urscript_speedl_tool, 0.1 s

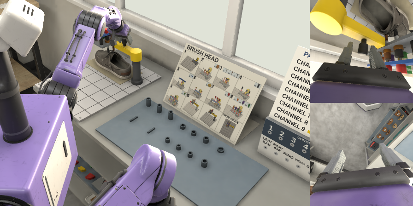R -5 668 402, 0 100 0, 3 0 100, 94. L -145 781 1523, 23 82 53, -92 0 39, 45. Base. Camera 1001, 0 61 79, 100 0 0

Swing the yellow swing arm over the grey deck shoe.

speedl(in_tool([0.000, 0.000, 0.000, 0.00, 0.00, 0.00]), a=5) # right
rq_move(0) # right
speedl(in_tool([0.002, 0.003, -0.063, 0.00, 0.00, 0.00]), a=5) # left
rq_move(132) # left
set_base([0.000, 0.000, 0.00])
